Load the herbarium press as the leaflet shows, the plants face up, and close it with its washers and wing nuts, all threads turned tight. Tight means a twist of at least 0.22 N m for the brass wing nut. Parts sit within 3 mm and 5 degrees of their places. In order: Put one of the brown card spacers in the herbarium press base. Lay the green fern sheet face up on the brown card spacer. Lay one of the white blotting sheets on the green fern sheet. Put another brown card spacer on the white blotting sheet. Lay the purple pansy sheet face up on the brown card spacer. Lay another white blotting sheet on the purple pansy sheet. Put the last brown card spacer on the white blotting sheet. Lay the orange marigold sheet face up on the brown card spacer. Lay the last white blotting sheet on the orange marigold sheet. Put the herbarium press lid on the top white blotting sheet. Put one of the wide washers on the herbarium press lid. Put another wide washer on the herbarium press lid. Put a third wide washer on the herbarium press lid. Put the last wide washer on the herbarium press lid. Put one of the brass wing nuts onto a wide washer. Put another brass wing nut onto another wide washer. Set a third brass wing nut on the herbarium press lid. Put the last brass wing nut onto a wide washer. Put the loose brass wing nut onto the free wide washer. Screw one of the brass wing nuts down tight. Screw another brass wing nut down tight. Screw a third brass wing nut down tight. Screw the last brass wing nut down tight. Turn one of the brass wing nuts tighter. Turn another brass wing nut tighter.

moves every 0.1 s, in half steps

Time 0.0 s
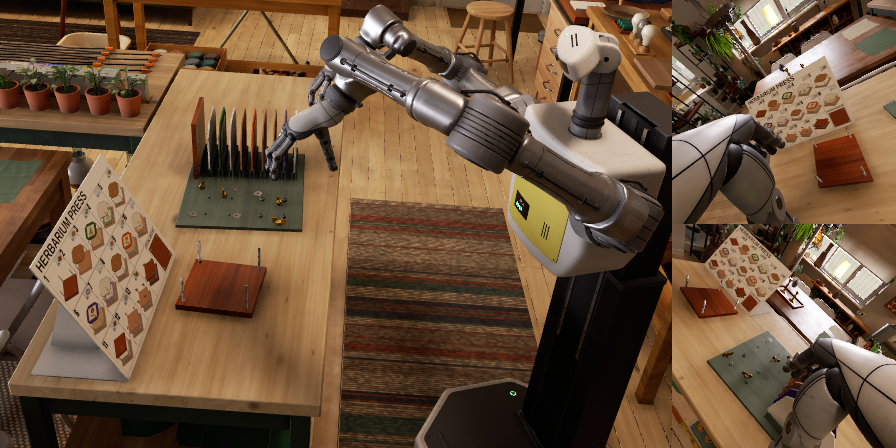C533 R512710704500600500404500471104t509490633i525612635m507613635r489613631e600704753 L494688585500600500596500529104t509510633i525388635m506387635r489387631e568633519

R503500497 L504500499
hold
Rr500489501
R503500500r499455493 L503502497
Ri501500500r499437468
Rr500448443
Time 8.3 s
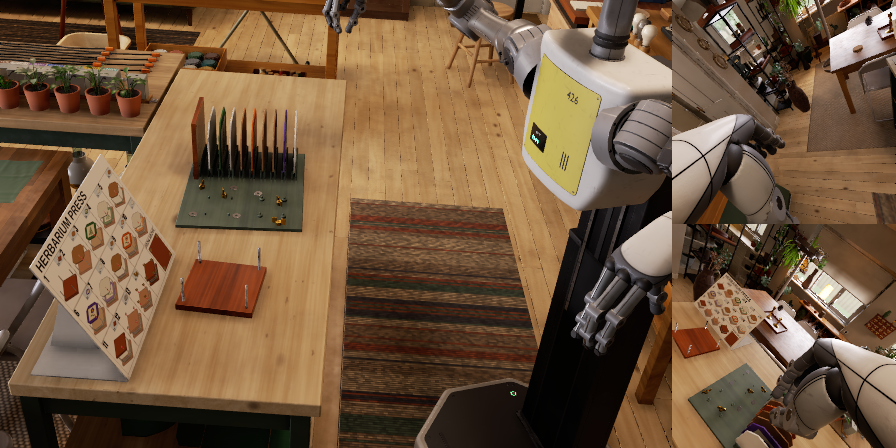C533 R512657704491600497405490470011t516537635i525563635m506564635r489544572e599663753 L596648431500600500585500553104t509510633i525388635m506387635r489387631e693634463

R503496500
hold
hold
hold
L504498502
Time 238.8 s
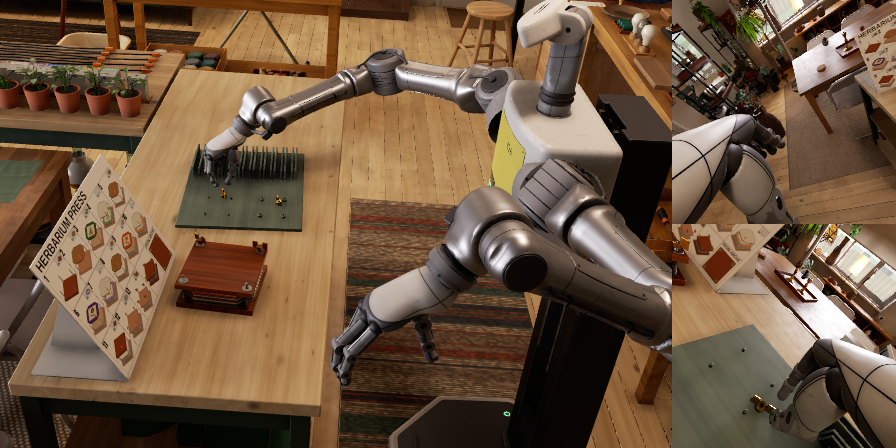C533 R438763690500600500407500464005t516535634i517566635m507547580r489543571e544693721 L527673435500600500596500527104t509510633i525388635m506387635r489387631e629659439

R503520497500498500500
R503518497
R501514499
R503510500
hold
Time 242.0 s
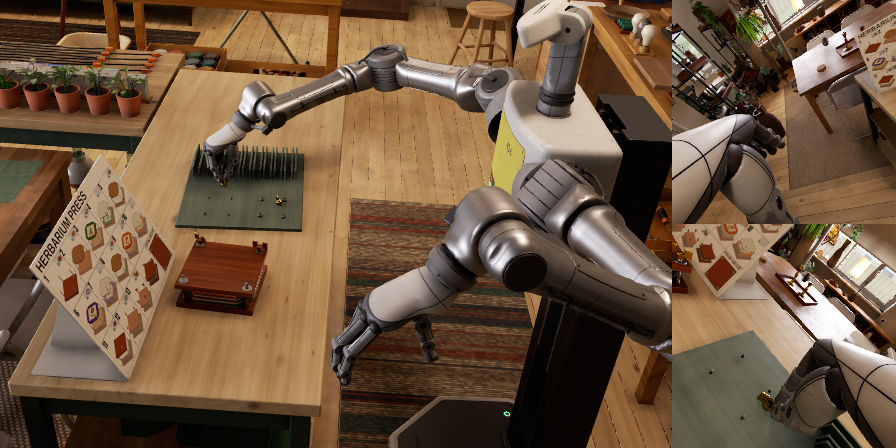C533 R438758688500600500407500463000t517542634i518556635m507549568r489547560e544690722 L527673435500600500596500527104t509510633i525388635m506387635r489387631e629659439

R514470434500502500500t501511496
R521462403t501511496
R524462386499502499500t501511496
R526466379499502499500t501511496e472498477
R528470379500502500500t500511496e467500471
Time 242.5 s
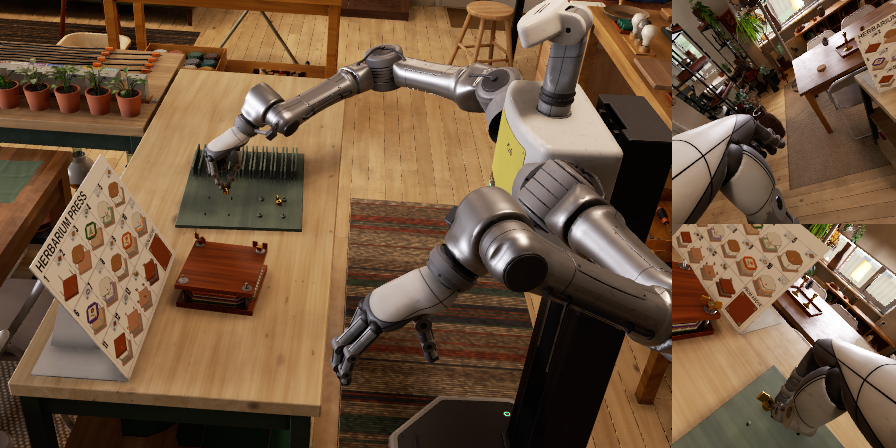C533 R443749662500600500406500465000t517542634i518557635m507549568r489547560e541689719 L527673435500600500596500527104t509510633i525388635m506387635r489387631e629659439

R530472378499502501500t500511496
R533476378497502500500t500511496
R533476378499502499500t500511496
R533480378500502500500t500511496
R534482379500502500500t500511496e451506437
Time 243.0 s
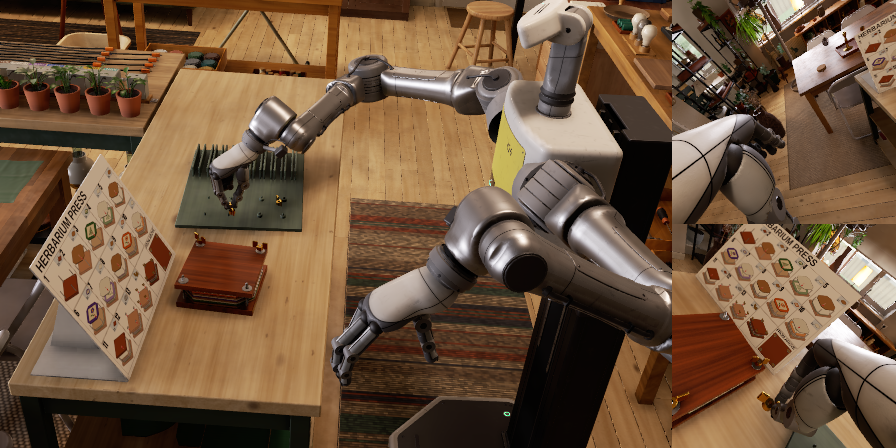C533 R452741628500600500405500468000t517542634i518557635m507549568r489547560e531693707 L527673435500600500596500527104t509510633i525388635m506387635r489387631e629659439

R534482379t500511496e449502429
R534482379t500511496e451506422
R536486381499502499500t500511496e454508417
R535486383t500511496e456504410
R534490393500502500500t500511496e463502414
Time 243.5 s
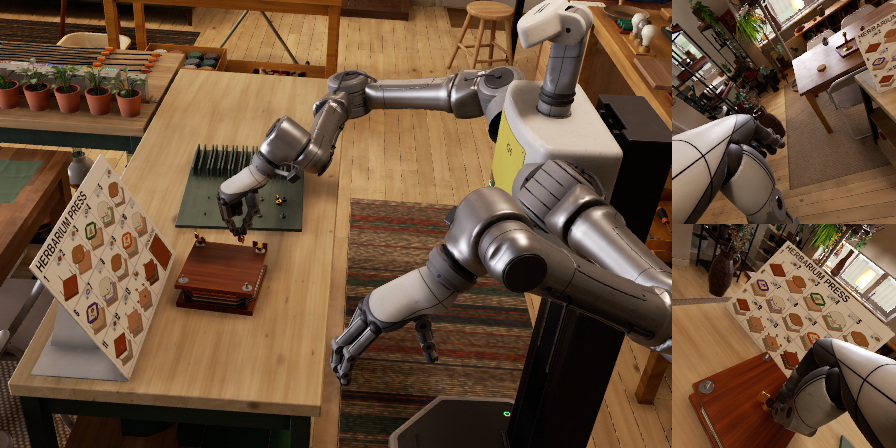C533 R461737594500600499405500469000t517542634i518557635m507549568r489547560e518695686 L527673435500600500596500527104t509510633i525388635m506387635r489387631e629659439

R532496409500502500500t500511496
R526508431500502500500t500511496i502489496
R518524455t500511496
R510532479t500511497
R506532494t500511496
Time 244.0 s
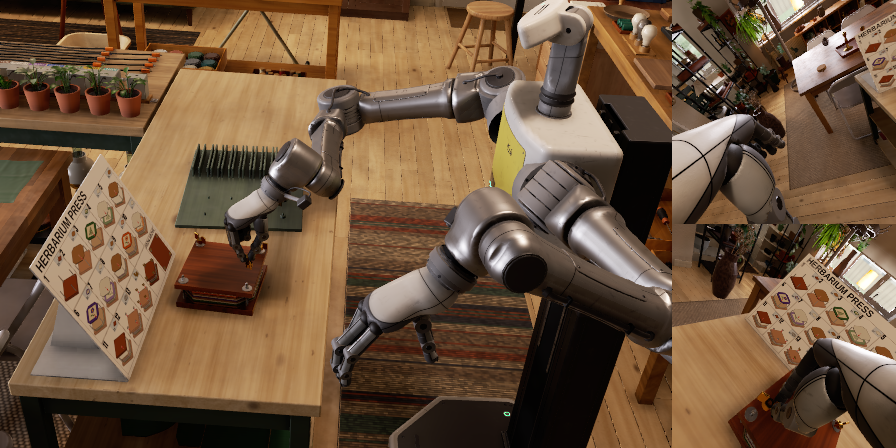C533 R466740577500600500404500471000t517542634i518557635m507549568r489547560e514699672 L527673435500600500596500527104t509510633i525388635m506387635r489387631e629659439

R501522501499500501500t500511496
R501510501t500511496
Rt500511496i502488495
Rt500511496
Rt500511496
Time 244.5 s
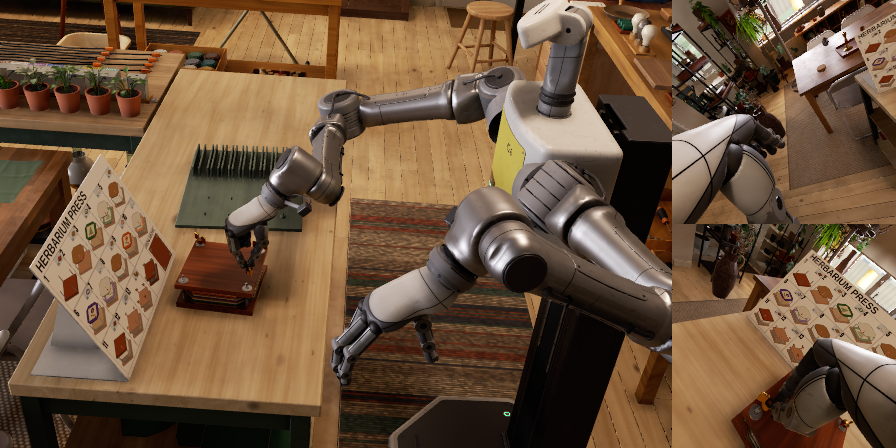C533 R466743577500600500404500471000t517542634i518557635m507549568r489547560e515701671 L527673435500600501596500527104t509510633i525388635m506387635r489387631e629659439

Rt500511496
Rt500511497
R503500503t500511497
Rt500511496
Rt500511496
